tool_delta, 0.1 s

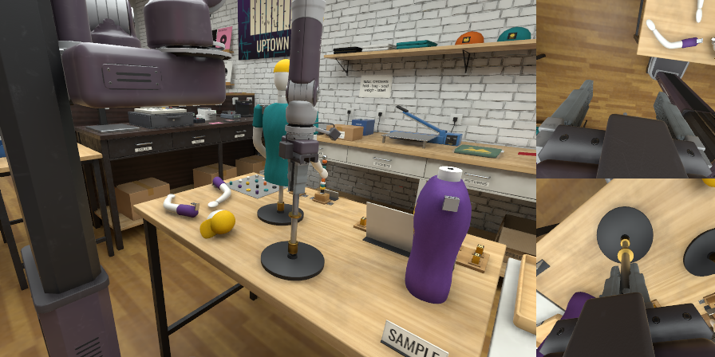R 74 231 661, -2 100 0, -43 -1 90, 16. L -543 -24 1094, 0 100 0, 70 0 -72, 94. Base. Camera 441, 0 30 95, 100 -2 0

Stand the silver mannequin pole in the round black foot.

R501501501500500524485 L499499500
